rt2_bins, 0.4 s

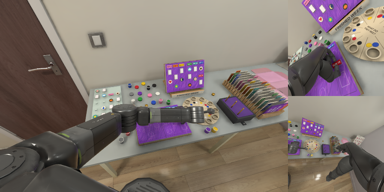R 365 -320 583, 0 0 -100, 100 0 0, 96, tips 15 -12 123, 21 106 124, 4 106 125, -13 107 122, -28 104 102. L 516 -39 21, -2 -1 -100, -85 -53 2, 5, tips 18 -32 107, 18 -60 107, 6 -44 69, -10 -41 61, -22 -40 55. Base. Head 20 46. Camera 75 26 643, 64 24 -72, 35 -94 -1

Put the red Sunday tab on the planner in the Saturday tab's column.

0 128 128 128 128 128 128 0 128 128 128 128 128 128 128 128 128 128 128 128 128 128 128 128 128 127 128 128 128 235 128 131 130 127 123 130 128 128 128 128 128 128 128 128 128 128 128 128 128 128
